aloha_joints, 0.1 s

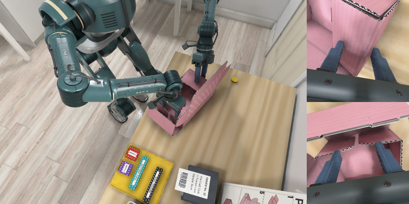R joints 96 29 -107 89 96 -76 -30, 499 -120 82, 1 0 -100, -100 1 -1, 61. L joints 67 46 -77 108 69 -57 66, 497 91 78, 34 -46 -82, 2 88 -48, 50. Torso joints 298. Base. Camera 723 -426 865, -34 32 -88, 74 67 -4
[1.175, 0.797, -1.350, 1.888, 1.209, -0.995, 1.147, 0.45, 1.682, 0.500, -1.868, 1.556, 1.668, -1.322, -0.530, 0.56, 0.298, 0.000, 0.000, 0.000]

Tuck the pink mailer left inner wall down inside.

[1.245, 0.697, -1.437, 1.892, 1.040, -1.173, 1.268, 0.45, 1.667, 0.496, -1.875, 1.544, 1.663, -1.310, -0.538, 0.56, 0.298, 0.000, 0.000, 0.000]
